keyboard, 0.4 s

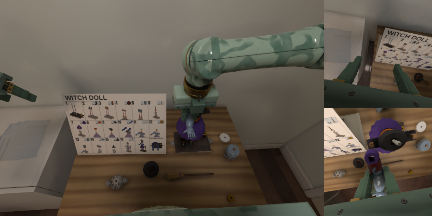R 87 380 260, 0 100 -1, 100 0 8, 25. L -416 306 277, 2 94 34, 100 -1 -3, 68. Base. Head -3 52. Camera 680, 0 79 61, 100 0 0

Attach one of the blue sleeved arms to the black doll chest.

R> r1 w1 e1 x9
